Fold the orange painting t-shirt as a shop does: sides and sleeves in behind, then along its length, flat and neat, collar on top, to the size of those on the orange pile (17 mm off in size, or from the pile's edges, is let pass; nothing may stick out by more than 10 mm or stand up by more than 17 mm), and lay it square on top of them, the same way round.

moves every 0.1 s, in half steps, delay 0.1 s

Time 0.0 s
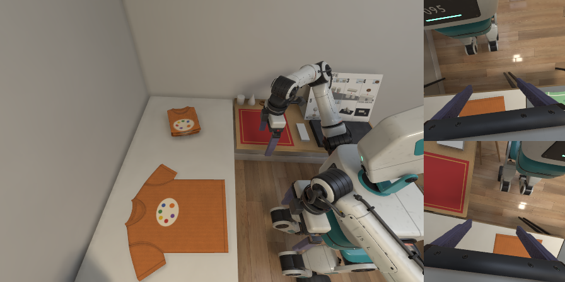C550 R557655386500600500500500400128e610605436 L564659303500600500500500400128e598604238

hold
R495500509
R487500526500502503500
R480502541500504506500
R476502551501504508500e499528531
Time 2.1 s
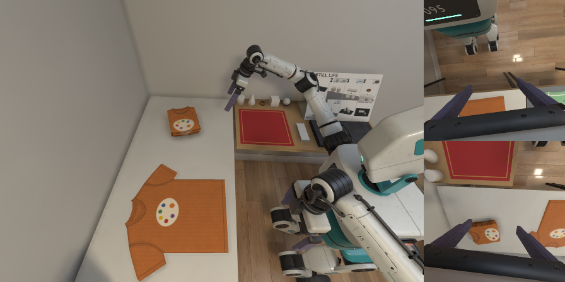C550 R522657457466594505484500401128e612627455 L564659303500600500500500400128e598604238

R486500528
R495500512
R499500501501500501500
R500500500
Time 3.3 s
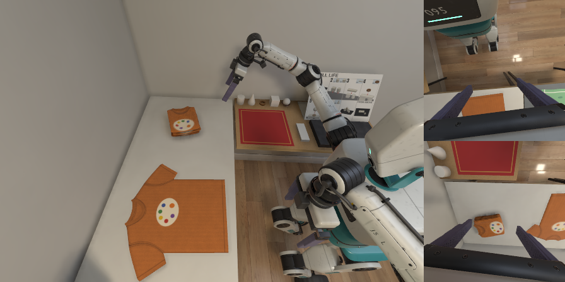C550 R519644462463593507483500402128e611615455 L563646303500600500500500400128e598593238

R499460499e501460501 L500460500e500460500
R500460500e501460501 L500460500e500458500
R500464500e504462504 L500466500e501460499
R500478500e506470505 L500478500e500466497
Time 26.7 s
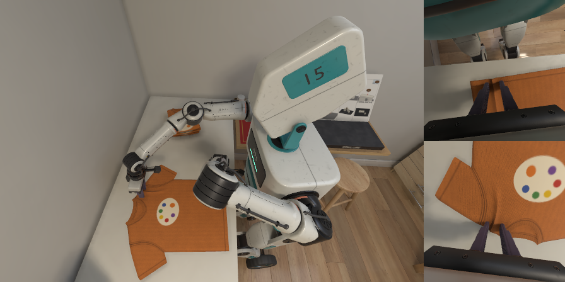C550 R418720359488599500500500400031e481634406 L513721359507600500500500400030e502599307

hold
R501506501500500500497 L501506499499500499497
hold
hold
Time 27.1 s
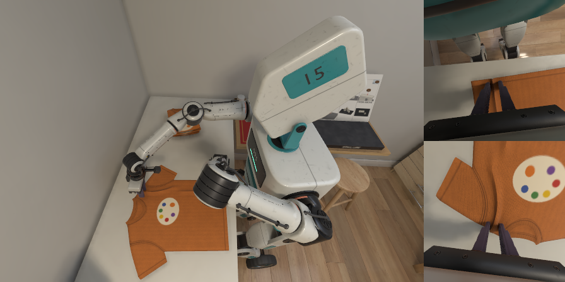C550 R418720359487599500500500400026e481634406 L513721359506600500500500400023e502599307

R500506500501500499509
hold
hold
L500506500501500499503
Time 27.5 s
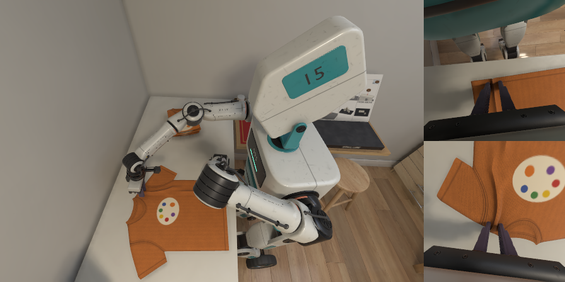C550 R418720359488599500500500400024e481634406 L513721359506600500500500400023e502599307

R500506500500500500496 L500506500501500499497
hold
hold
hold
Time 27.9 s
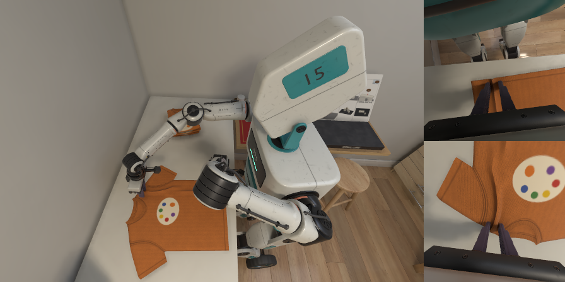C550 R418720359488599500500500400025e481634406 L513721359507600501500501400026e502599307

hold
R501506501500500500497 L501506499
hold
hold
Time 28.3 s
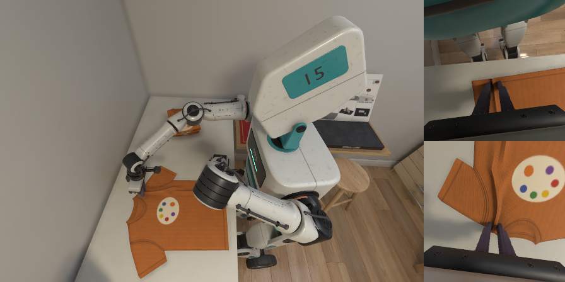C550 R418720359487599500500500400018e481634406 L513721359507600501500500400020e502599307

hold
R500506500500500497497 L501506499499502499495
hold
R500506500500500500500
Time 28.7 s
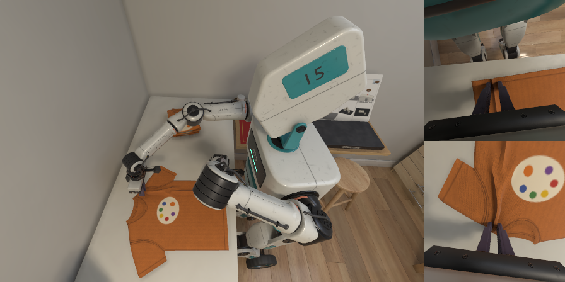C550 R418720359488599500500500400015e481634406 L513721359507600500500500400020e502599307

hold
hold
hold
R501506501500500500495 L501506499500500500495
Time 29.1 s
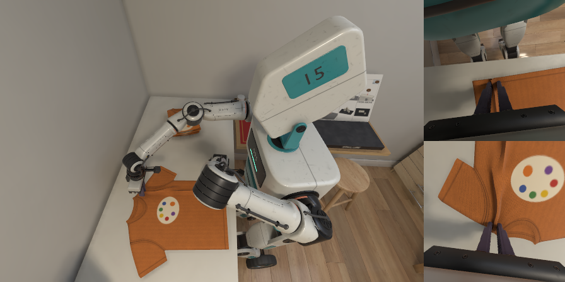C550 R418720359488599500500500400015e481634406 L513721359507600500500500400016e502599307

hold
L501506499499500499497
hold
L501506499500500500503
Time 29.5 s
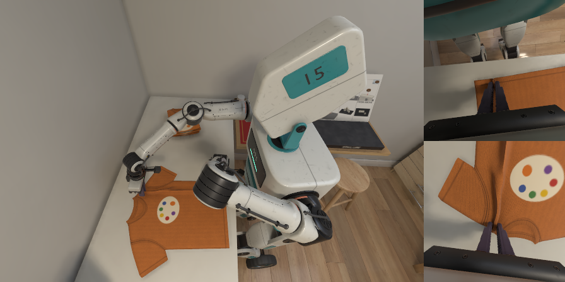C550 R418720359487599500500500400011e481634407 L513721359507600500500500400007e502599307

hold
R500506500501500499497 L501506499499500499497
L501506499500500497497
L501506499501500499497
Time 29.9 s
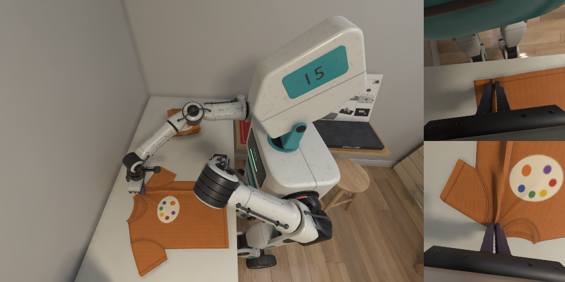C550 R418720359488599500500500400006e481634406 L513721359507600500500500400010e502599307

hold
hold
L500506497499500499500
R500506500500500500495
hold
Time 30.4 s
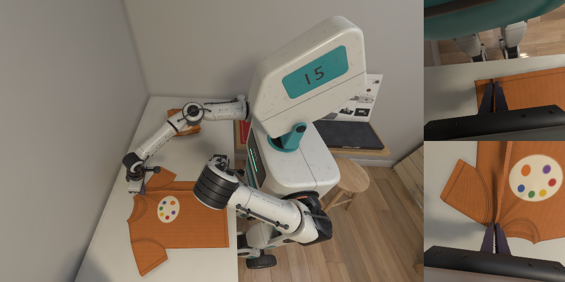C550 R418720359488599500500500400006e481634406 L513721359507600500500500400005e502599307

hold
hold
hold
hold
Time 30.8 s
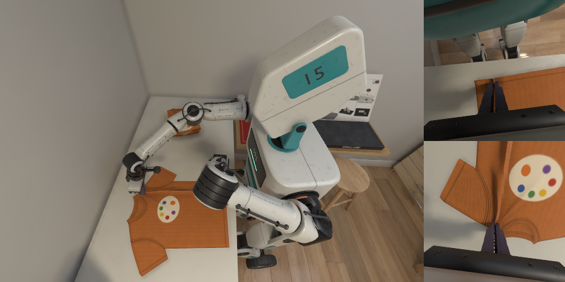C550 R418720359488599500500500400003e481634406 L513721359507600500500500400005e502599307

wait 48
R501500499 L500498497
R500492497 L501488496
R498480496 L501478496
R500470494 L500470494e510480485
R498464493 L501464493
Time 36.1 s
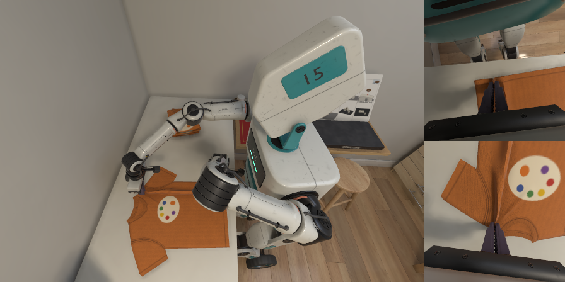C550 R418718358488599500500500400003e481633406 L513718358507600500500500400005e502598305

R499460492 L501460493
R499454492 L499456492
R499454492 L499454489
R498452493 L499452489500502500500
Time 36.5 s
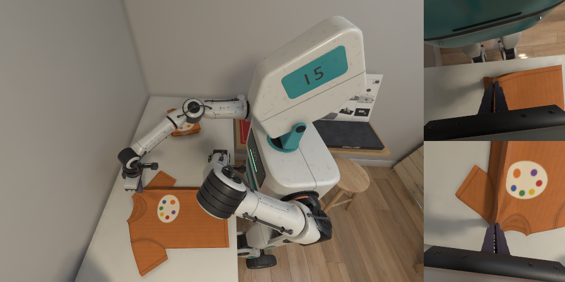C550 R418709357488599500500500400003e482629405 L513709357507600500500500400005e505593299

R499452492500502500500 L501452487
R498450493500504500500 L500452484499502499500
R498452496500504500500 L499452483499504499500e518482468
R498454496500504500500 L498454482500504500500
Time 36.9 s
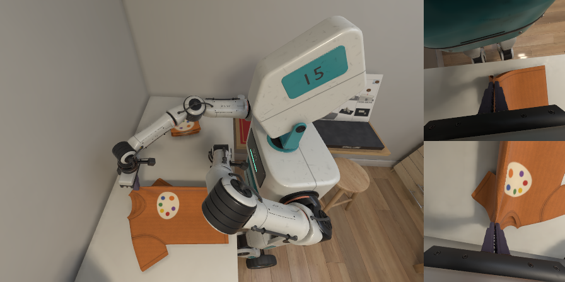C550 R417698355488599500498500400003e483624403 L513698354507600500499500400005e508589291

R499456499500504500500 L499456483500504500500
R499460499500504500500 L499460483500506500500
R499464499500506500500 L498464485
R500468500 L498470485499504499500
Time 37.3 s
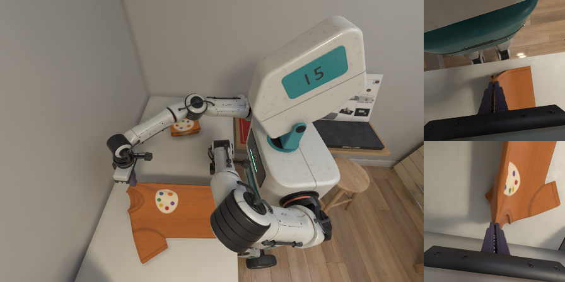C550 R417688354488599501495500400003e484621401 L513688350507600500495500400005e512586283

R500472500500504500500 L499474486499504499500
R499478501500504500500 L497480489500504500500
R500486500 L499484492
R500492500500502500500 L501492496
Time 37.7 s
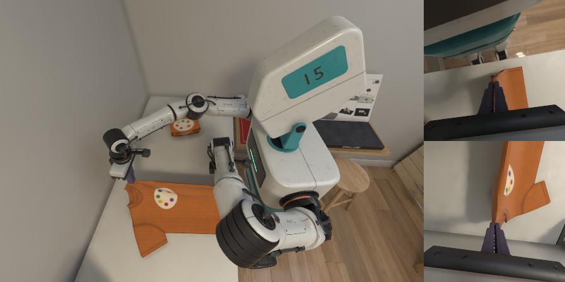C550 R417681354488599501492500400003e485618399 L512681346507600500492500400005e515585277

hold
hold
hold
hold
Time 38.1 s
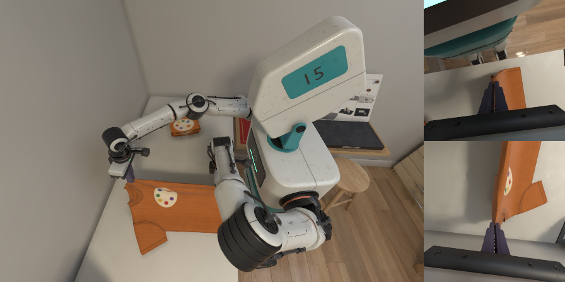C550 R417681354488599501491500400003e485618399 L512681346507600500492500400005e515585277

L500500500
hold
hold
hold
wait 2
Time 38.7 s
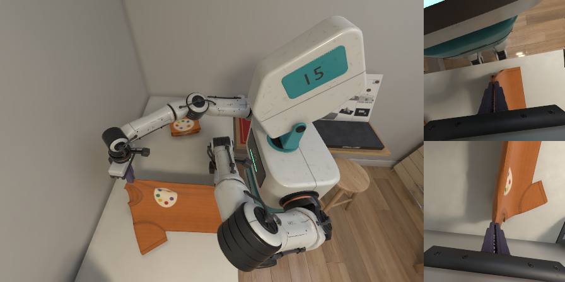C550 R417681354488599501491500400003e485618399 L512681346507600500492500400005e515585277

hold
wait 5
R500496500 L500496497500502500500
R500492500500502500500 L500490494
R500486500 L498486493500502500500
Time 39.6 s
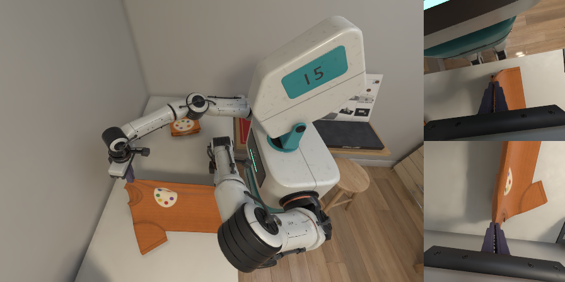C550 R417680355488599501491500400003e485618399 L512680346507600499491500400005e515585277

R499484501500502500500 L498484493500504500500e509494492
R500482503500504500500 L498482490500504500500
R500480503500506500500 L499480489500504500500
R500476503500506500500 L498478487499504499500
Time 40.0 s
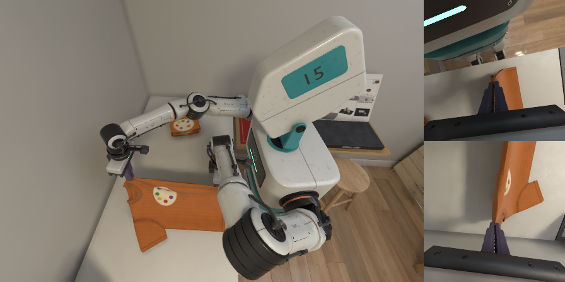C550 R417677355488599501488500401003e486617398 L512677344507600499488500401005e517584274

R500476503500504500500 L496476486499504499500
R499474504500506500500 L496474486500506500500
R498472506500508500500 L495472485499508501500
R498470506500508500500 L493470481497508500500
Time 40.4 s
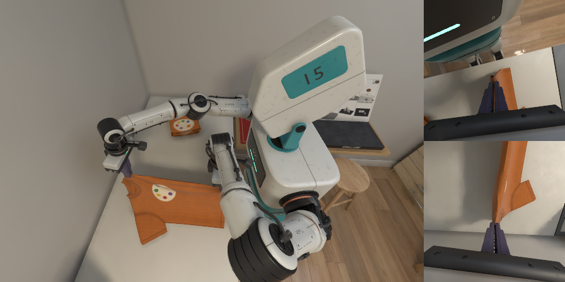C550 R417671356488599502484500401003e487616396 L511671341507600499484500401005e519584270

R498468506499508501500 L493468481499508499500
R498466506499508501500 L492466479497508500500
R498466509499510501500 L489466479497510500500e516494485
R499470510499510499500 L489466477497510500500
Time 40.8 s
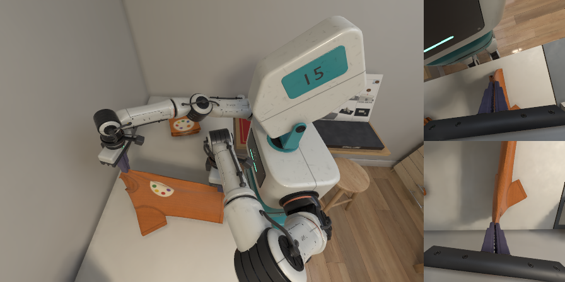C550 R416663357487599501477498403003e489614392 L509663335507600497477498403005e522584265

R500482506e508498488 L487468478497510500500
R501496501500502500500e501492508 L492482485
Re499496507 L497496497
hold
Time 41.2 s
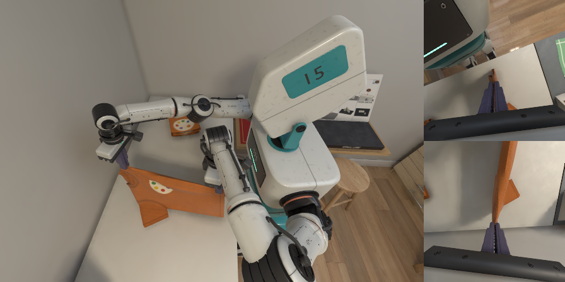C550 R416660358488599501474498403003e489613390 L508658332506600495472497404005e524584263

hold
hold
hold
hold
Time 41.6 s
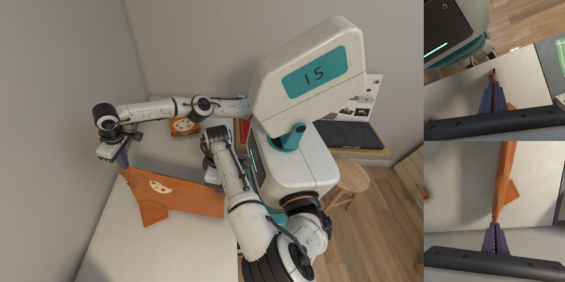C550 R416660358488599501474498403003e489614390 L507658332506600495472497404005e524584264

hold
hold
hold
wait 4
R502488504499504501500 L500496497499502501500
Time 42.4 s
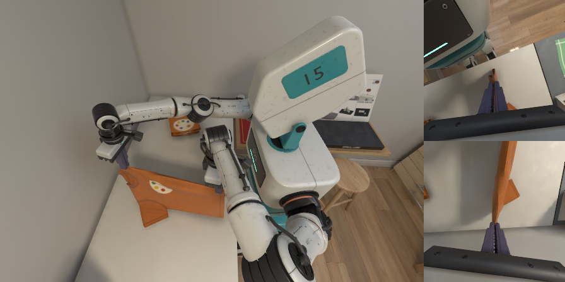C550 R416660358488599501474498403003e489614390 L508658332506600495472497404005e524584264

R502478510499506501500 L500492497
R504478514497508500500 L500490497499504501500
R505486512497508500500 L498488496499506501500
R505486515497506500500 L497486495499508501500
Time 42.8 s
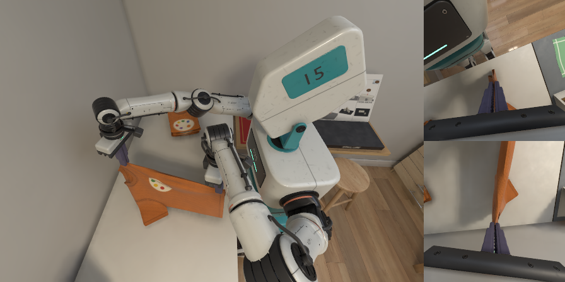C550 R417656360487599500469496405003e489610394 L507657332505600494470496405005e524584264

R507484519497508500500 L498484493497508500500
R507482522497510500500 L497482492497510500500
R508482524497510500500 L495482493497510500500
R509480526497512500500 L494480492497510500500
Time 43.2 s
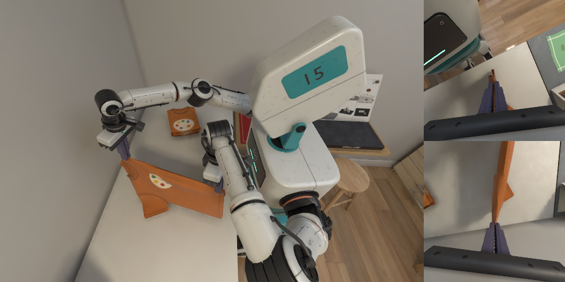C550 R418653365486599499464494407003e489605403 L507653330504600492463494407005e525583263

R509478526497512500500 L495478490497512500500
R510476528497512500500 L494478489497514503500
R512476529497514500500 L492478488496514502500
R512476532496516502500 L489476488496514502500
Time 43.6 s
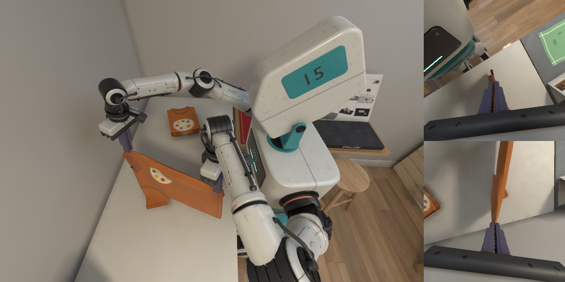C550 R420648371486599498455492411003e490601411 L505648328502599490455492411005e525583263

R512478532496516502500 L488476487496514502500
R514478529497516503500 L488478484495516503500
R516480527497516503500 L486480482495516503500e508496497
R517482529496518502500e519476539 L485482481495516503500
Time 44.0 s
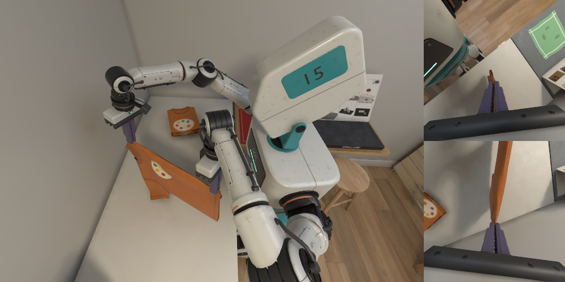C550 R423643378483599498445488417003e493596421 L502643325499599487445488418005e525583262

R517484526495518503500e521478537 L482484478495518503500
R516486525495518503500e519484536 L476486476496520504500
R511486523495520503500 L469488475496520504500
R507486522496520504500 L462488474495520506500
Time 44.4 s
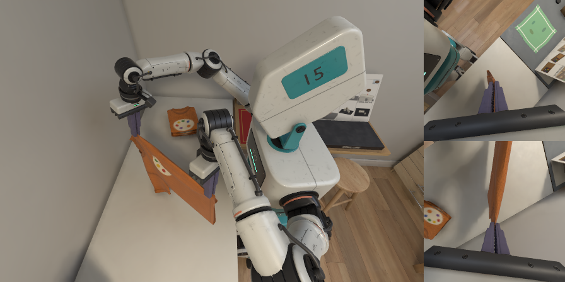C550 R426640383480598496434484426003e497592430 L498639320494599484434484427005e527584261

R504488522496520504500 L456488474493520505500
R500488521496522504500 L448486475493520505500e507494498
R496488520495522506500 L442488475495520506500e511490499
R494486519495522506500 L436488475495522509500e500502497
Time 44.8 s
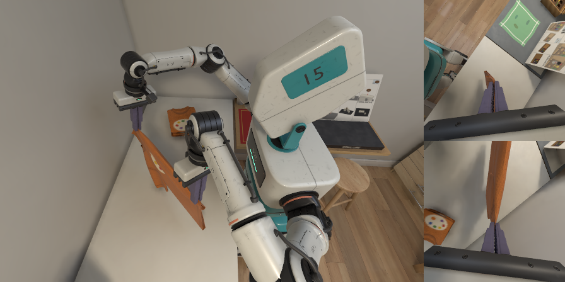C550 R427636389475597496423478441003e501589436 L485636313487597481423478440005e527584259

R491488516495520506500 L431490476495522509500e489510498
R487490515496520507500 L428490479495520509500e486512501
R484492515496522507500 L427490480495520509500e485512502
R484492512496520507500 L425492482495520509500e485510502
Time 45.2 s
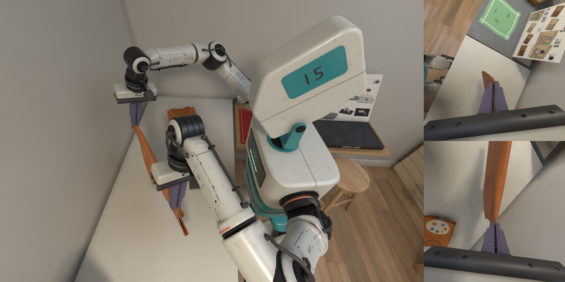C550 R424634392470595498415472455003e503588438 L470634308478596480416472454005e523587259

R481494510496518510500 L425494485495520509500e485510505
R479496508498518509500 L430496486496518510500e485512505
R481496507496516507500 L431496487496516510500e486510504
R480496504498514509500 L436496488498514509500e486508506
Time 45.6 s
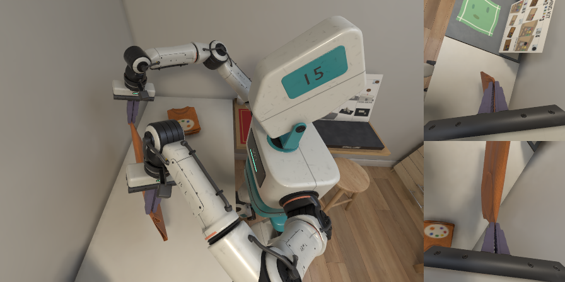C550 R420633394464593499412466466003e503588438 L455633305471594481412466466005e521589260

R481498507498514509500 L439498491498512509500
R480500504498512509500 L442500494496512510500
R479500503498510509500 L443498495496512510500
R479500503498510509500 L446498495499510510500
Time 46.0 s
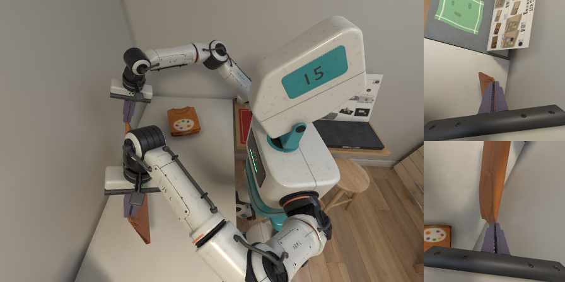C550 R416633395458591501412460475003e503587438 L442633303463591482412460476005e517591262

R479500503498510509500 L446500495499510510500
R477500501498510509500 L447500496498510509500
R475500502499510507500 L449500497498508509500
R475500502499508507500 L450500496498508509500
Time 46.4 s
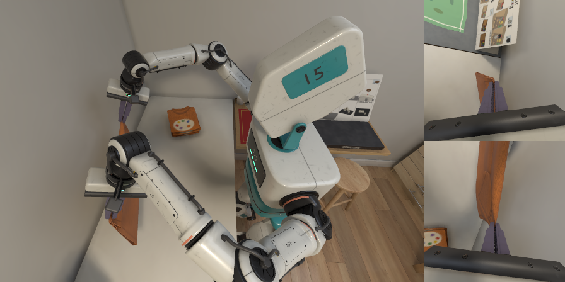C550 R410633395453588504413454483003e502588436 L428633302456588484413454483005e512594265

R476500500499506507500 L453500496499508507500
R477500501499506507500 L456500498499506507500
R477500501499506507500 L456500498499506507500
R477502501499506507500 L459500498499504507500
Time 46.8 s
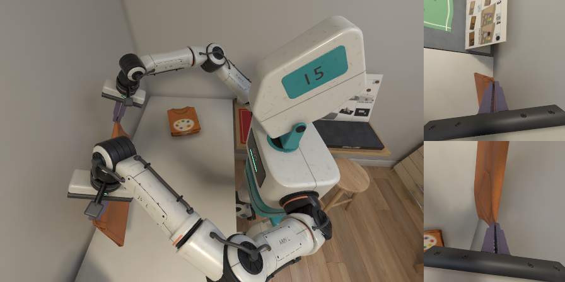C550 R405633396449586505414450487003e501589434 L419633301452586486414450488005e510596267

R479502500499504507500 L464502498499504507500
R479500500499504507500 L467500498499504507500
R480500501499504504500 L470500498499504507500
R482500500499504504500 L473502500
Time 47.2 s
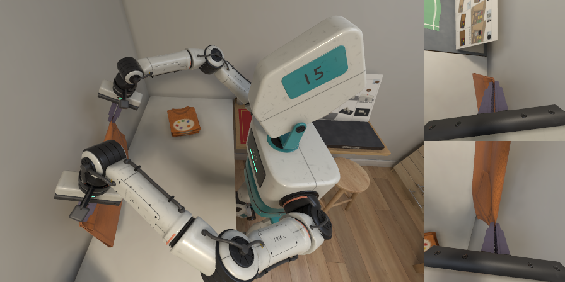C550 R400633396445583506416446491003e499590432 L411633300447584487417445491005e507599270

R483502498500502506500 L476500500499502504500
R486502501500502506500 L479498500500502506500
R489500501 L482500500
R490500499 L484502500500502503500
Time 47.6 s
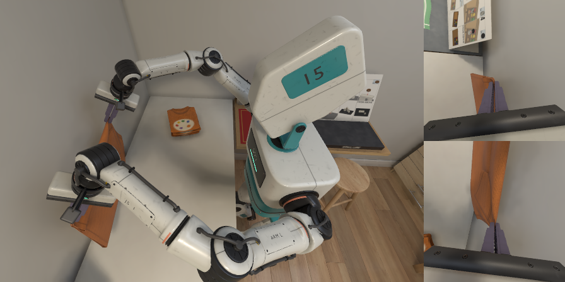C550 R397634396443582507418443492003e498591431 L406633300444582488418443492005e505600271

R490502499500502503500 L489502501
L493500499
hold
hold
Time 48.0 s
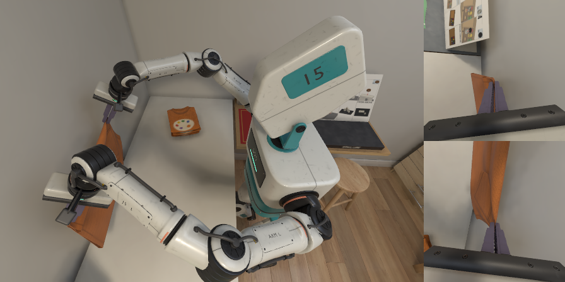C550 R396634395442581508419442493003e497591430 L404634300444582488418443493005e504601273

hold
hold
hold
R500498503
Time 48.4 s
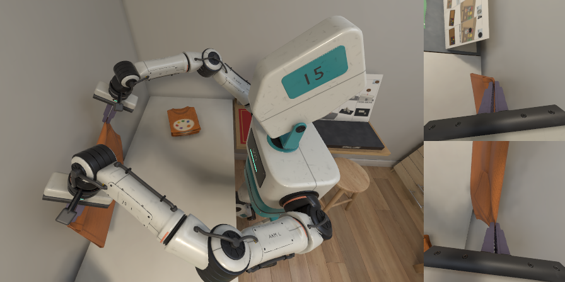C550 R396634395442581508419442493003e497591430 L404634300444582488418443493005e504601273

hold
hold
hold
hold
hold
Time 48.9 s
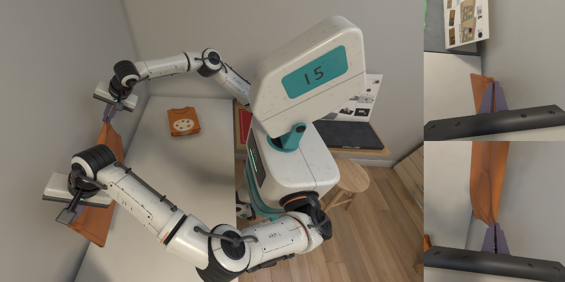C550 R396634396442581508419442493003e498591430 L404634300444582488418443493005e504601273

hold
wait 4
R503506500 L504506501
R507514501 L507514501e508496488
R510518501 L508518499
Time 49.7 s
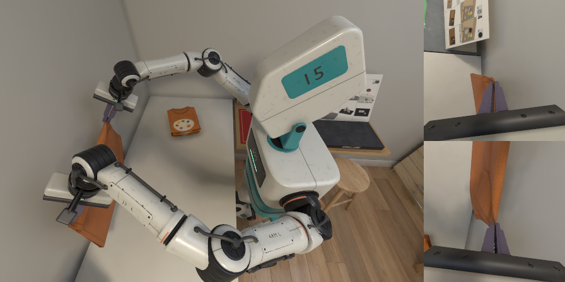C550 R396634396442581508419442493003e498591431 L404634301444582488418443493005e504601272

R510518501499500499500 L511518502
R513520501 L513522501
R514522499 L514522499
R516522500e501506520 L516522500
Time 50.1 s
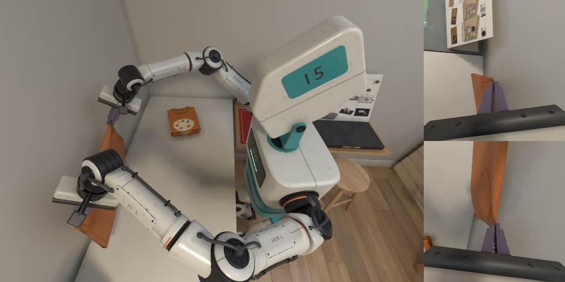C550 R398639396442581507418443493003e499591434 L407638301443582488419442493005e506601269

R517522502e501508523 L516522500
R519526503 L517524502
R520526502 L520526502
R520526502501500499500 L523526501
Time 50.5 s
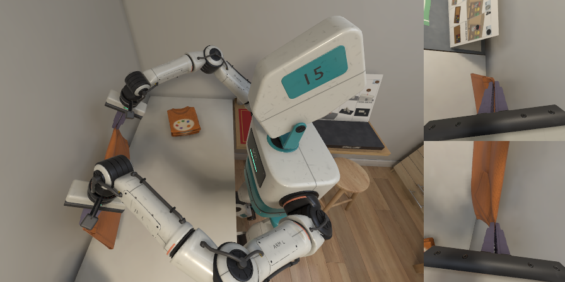C550 R403645396442581507418442493003e500592440 L411644301443582488419442493005e508603263

R523526501 L523526501500500497500
R527528503500500497500 L524528503
R527528503 L527530503
R527528503500500497500e504508522 L530530502500500497500
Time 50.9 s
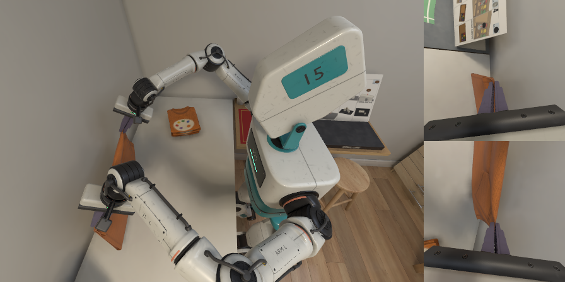C550 R407650397443582508418443493003e501592442 L415650301444582488418443493005e509604260

R530530502e502514525 L530530502501500496500
R531532504500500497500e503512524 L530532502
R533532502500500497500 L533532502500500497500
R534532504501500496500 L536532502501500496500
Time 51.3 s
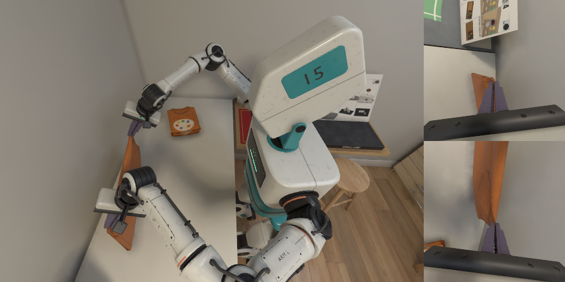C550 R414657397444583507417445492003e502594447 L422657302445583488417444493005e511606256

R534532504 L536532502501500496500e510502485
R536532502498502496500 L536532502500500494500e511500488
R537532503500502494500 L537532503e508504488
R539534505 L537534503501500496500e508506485
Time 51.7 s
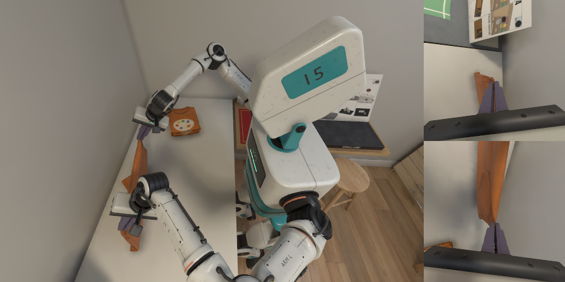C550 R422665398447584508415447493003e504595452 L431665303448585489415447492005e514607251

R540534503501500496500e501512520 L537534503501500496500
R538534502500500494500e497524524 L538534502500500494500
R537536503500500494500 L540536503500500494500
R537536503501500496500 L537536503500500494500
